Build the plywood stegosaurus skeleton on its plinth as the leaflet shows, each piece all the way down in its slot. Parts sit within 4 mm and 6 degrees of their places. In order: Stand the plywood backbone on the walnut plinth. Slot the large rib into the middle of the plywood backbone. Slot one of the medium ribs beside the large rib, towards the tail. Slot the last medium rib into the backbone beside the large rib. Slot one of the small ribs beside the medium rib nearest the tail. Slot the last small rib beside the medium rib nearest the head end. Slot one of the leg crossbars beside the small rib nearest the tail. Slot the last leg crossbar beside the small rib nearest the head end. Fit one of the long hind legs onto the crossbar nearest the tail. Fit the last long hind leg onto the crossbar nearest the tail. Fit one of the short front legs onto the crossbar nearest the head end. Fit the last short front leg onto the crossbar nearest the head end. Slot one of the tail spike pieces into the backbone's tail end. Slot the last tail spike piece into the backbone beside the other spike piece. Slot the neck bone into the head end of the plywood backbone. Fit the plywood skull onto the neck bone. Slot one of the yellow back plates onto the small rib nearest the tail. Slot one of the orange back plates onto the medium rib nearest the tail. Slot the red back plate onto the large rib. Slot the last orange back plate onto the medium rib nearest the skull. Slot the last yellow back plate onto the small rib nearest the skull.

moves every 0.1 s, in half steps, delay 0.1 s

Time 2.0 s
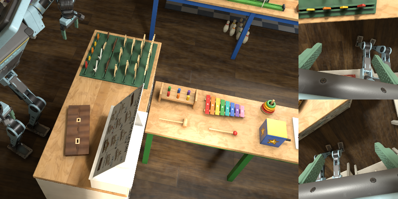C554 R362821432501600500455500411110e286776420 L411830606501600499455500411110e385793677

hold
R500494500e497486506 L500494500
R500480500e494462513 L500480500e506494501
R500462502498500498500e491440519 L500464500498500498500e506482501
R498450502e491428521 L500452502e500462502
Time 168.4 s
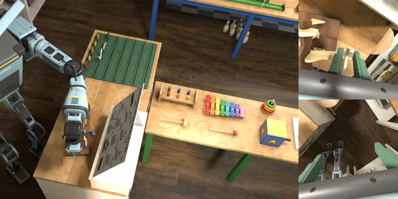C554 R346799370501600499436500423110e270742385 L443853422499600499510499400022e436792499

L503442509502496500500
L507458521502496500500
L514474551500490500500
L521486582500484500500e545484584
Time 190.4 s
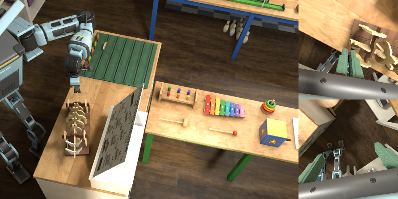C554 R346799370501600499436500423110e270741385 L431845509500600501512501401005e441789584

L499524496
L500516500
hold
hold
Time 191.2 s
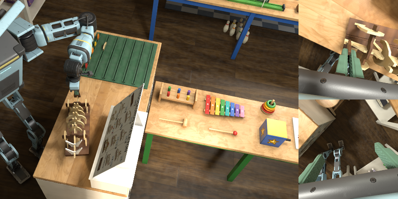C554 R346799370501600499436500423110e270742385 L432850508500600500510500401005e442790584

L500520500
L500520500
L500518500
L500516500
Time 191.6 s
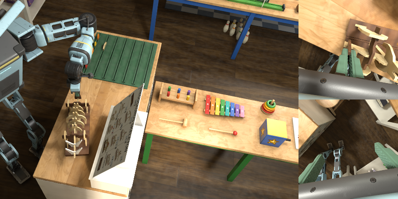C554 R346799370501600499436500423110e270742385 L432855508500600500510500401005e442791583

L500518500
L500518500
L500510500
hold
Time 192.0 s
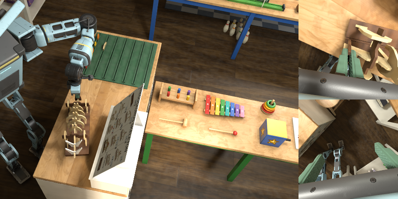C554 R346799370501600499436500423110e270742385 L432858508500600500511500401005e442792583

hold
hold
L500502500500500500517
hold
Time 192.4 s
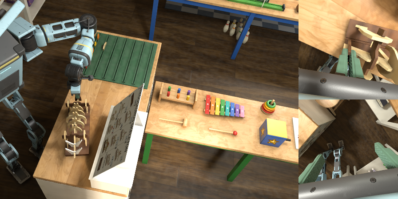C554 R346799370501600499436500423110e270742385 L432858508500600500510500401006e442792583

L500500500
hold
L500494500
L500480500
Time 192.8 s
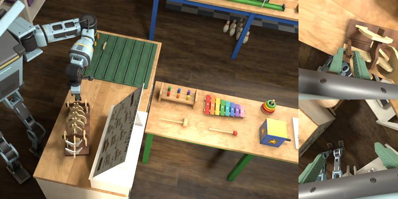C554 R346799370501600499436500423110e270742385 L432858508500600500510500401022e442792583

L500466500
L502462502
L504468511500506500500
L507482532500514500500
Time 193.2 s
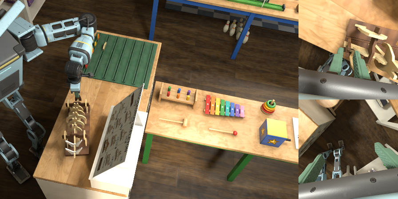C554 R346799370501600499436500423110e270742385 L433851508500600500510500400022e441790585

L511496556502522500500
L514506575502530502500
L517512586500536502500
L518514590500538500500
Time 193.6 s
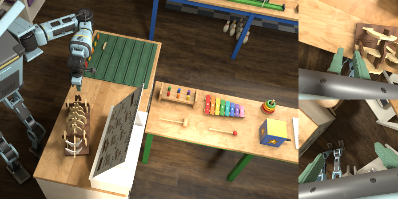C554 R346799370501600499436500423110e270742385 L435851521499600500491500400022e431793601

L518516592500538500500
L518516590500538500500
L520514590500538500500
L520514590500538500500e421512552
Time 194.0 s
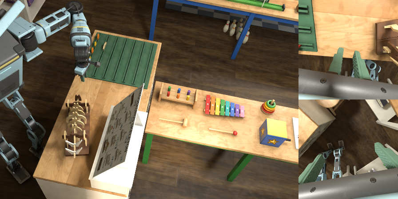C554 R346799370501600499436500423110e270742385 L439854542500600499463499407022e413794616

L518516590502538500500e424516543
L519516588502538500500
L518516590500538500500
L520514590500538500500
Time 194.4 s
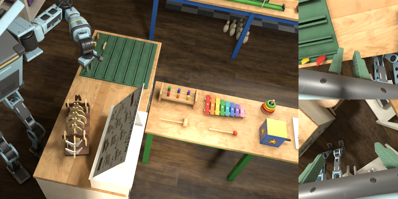C554 R346799370501600500436500423110e270742385 L444858562500600500438500421022e397796624

L520516590502536500500e449498518
L520514590500538500500e451504515
L518516590500538500500e456502511
L518516590500538500500e467500507
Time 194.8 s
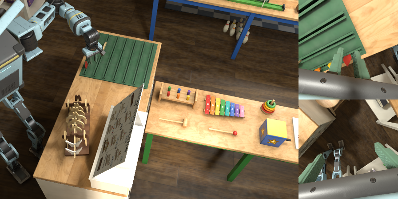C554 R347799370501600499436500423110e270741385 L448861582500600499419499442022e386796628

L520514590500538500500e473498506
L520514590500538500500e479498505
L518516590502538500500e483500503
L520516590500538500500e494500501
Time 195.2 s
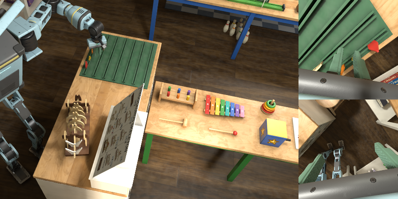C554 R346799370501600499436500423110e270741385 L452864602499600499406499467022e381796629

L518516590500538500500e494500501
L518516590500538498500e500502500
L518516590502536498500e506504499
L517514582502534500500e517506497
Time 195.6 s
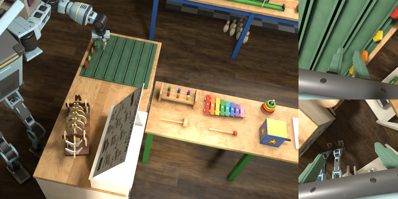C554 R346799370501600499436500423110e270741385 L456868622500600499400500495022e382796629

L517516572500530500500e517506497
L512520553500522500500e515508496
L507522533500514500500
L504526515502508500500
